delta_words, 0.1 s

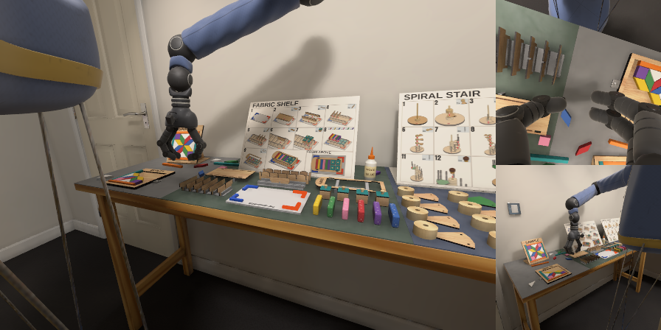R -238 171 758, -9 100 0, -96 -9 25, 36, tips 0 -30 158, 15 28 160, -15 29 160. Camera 254, -1 26 97, 100 5 0

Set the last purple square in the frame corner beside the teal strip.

R right 64 up 15 near 10 tipnear 1 cw 9 tipright 1 open 1t500500501i500500500m500500500
